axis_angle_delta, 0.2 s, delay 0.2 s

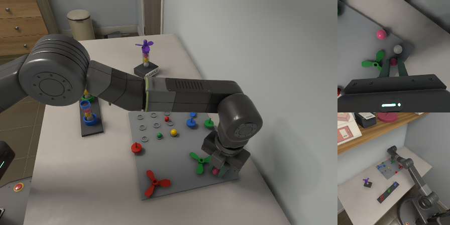R 824 63 25, 0 0 -100, 78 -63 0, 21. Base. Camera 670 -244 573, 1 69 -72, 100 4 5

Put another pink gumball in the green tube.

position: -2.7 1.6 2.5; gripper: 1.7
base: 0.0 0.0 0.0
